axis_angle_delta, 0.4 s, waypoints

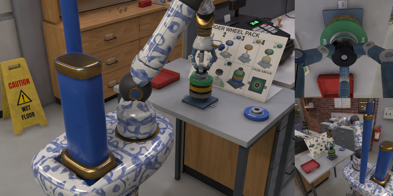R 490 19 161, -1 0 -100, -83 55 1, 34, tips 0 -24 145, 22 13 145, -22 14 145. Base. Camera -687 -736 726, 66 60 -45, 67 -74 -2

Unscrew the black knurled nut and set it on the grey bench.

position: 0.1 -0.2 0.0; rotation: 0.00 -0.02 1.00 29.4; gripper: 2.2; thumb: 0.0 -0.1 0.0; index: 0.1 0.0 0.0; middle: -0.1 0.1 0.0
base: 0.0 0.0 0.0
